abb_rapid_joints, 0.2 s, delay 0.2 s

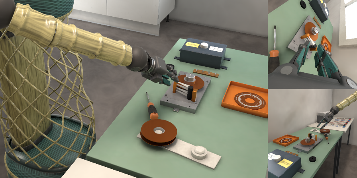R joints 89 58 61 107 -58 -14 83, 745 -171 966, 36 71 -61, 79 11 60, 26. Torso joints 812. Camera 1088 -1363 1701, -32 78 -54, 92 40 3
MoveAbsJ [89.1,57.8,61.2,107.0,-58.3,-13.5,83.3], vmax, fine, tool0;
g_MoveTo 26.5;
Set_torso [812.3];

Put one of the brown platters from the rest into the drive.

MoveAbsJ [78.4,64.2,70.6,109.2,-47.9,-7.3,67.6], vmax, fine, tool0;
g_MoveTo 21.5;
Set_torso [808.0];
